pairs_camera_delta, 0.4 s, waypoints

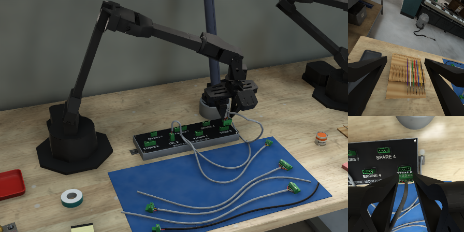R 156 0 1367, -3 78 62, 94 -19 29, 24. L 690 -126 1360, 9 90 -42, -89 -11 -43, 66. Camera 785, 1 -85 -52

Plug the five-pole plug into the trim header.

R: position x=-3 y=+0 z=+4 rotation rx=-0.1 ry=-0.1 rz=+0.2 grip=-10 | L: position x=+0 y=+0 z=+0 rotation rx=+0.0 ry=+0.0 rz=-0.1
